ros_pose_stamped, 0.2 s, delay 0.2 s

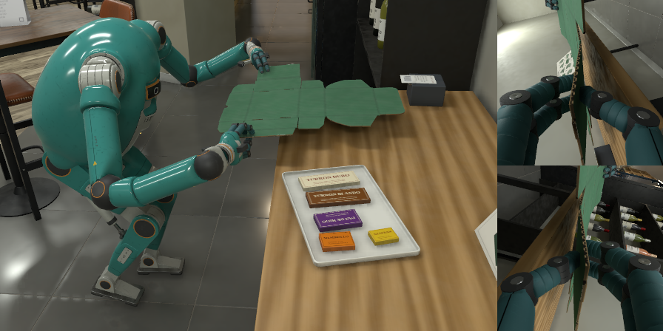R 505 -274 851, 29 95 -13, -22 20 96, 0, tips 0 -7 143, 12 9 145, -12 7 146. L 507 248 853, 30 -95 -12, 22 19 -96, 0, tips 0 6 142, 12 -9 145, -12 -7 145. Base. Camera 671 -1525 1487, -12 86 -50, 99 11 -3
right_pose: {position: {x: 0.5047, y: -0.2740, z: 0.8515}, orientation: {x: 0.012, y: 0.751, z: 0.634, w: 0.186}}
right_gripper: {position: 0.0000}
right_thumb: {thumb_x: 0.0000, thumb_y: -0.0065, thumb_z: 0.1429}
right_index: {index_x: 0.0115, index_y: 0.0089, index_z: 0.1452}
right_middle: {middle_x: -0.0115, middle_y: 0.0070, middle_z: 0.1456}
left_pose: {position: {x: 0.5075, y: 0.2485, z: 0.8527}, orientation: {x: -0.014, y: 0.748, z: -0.637, w: 0.188}}
left_gripper: {position: 0.0000}
left_thumb: {thumb_x: 0.0000, thumb_y: 0.0061, thumb_z: 0.1423}
left_index: {index_x: 0.0115, index_y: -0.0092, index_z: 0.1453}
left_middle: {middle_x: -0.0115, middle_y: -0.0073, middle_z: 0.1451}
base: {forward: 0.0000, left: 0.0000, turn_left: 0.000}

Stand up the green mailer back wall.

right_pose: {position: {x: 0.5034, y: -0.2747, z: 0.8512}, orientation: {x: 0.010, y: 0.750, z: 0.634, w: 0.188}}
right_thumb: {thumb_x: 0.0000, thumb_y: 0.0085, thumb_z: 0.1352}
right_index: {index_x: 0.0115, index_y: -0.0121, index_z: 0.1332}
right_middle: {middle_x: -0.0115, middle_y: -0.0014, middle_z: 0.1421}
left_pose: {position: {x: 0.5068, y: 0.2496, z: 0.8533}, orientation: {x: -0.012, y: 0.748, z: -0.636, w: 0.190}}
left_thumb: {thumb_x: 0.0000, thumb_y: -0.0085, thumb_z: 0.1345}
left_index: {index_x: 0.0115, index_y: 0.0096, index_z: 0.1346}
left_middle: {middle_x: -0.0115, middle_y: 0.0027, middle_z: 0.1402}
base: {forward: 0.0539, left: -0.0020, turn_left: 0.000}
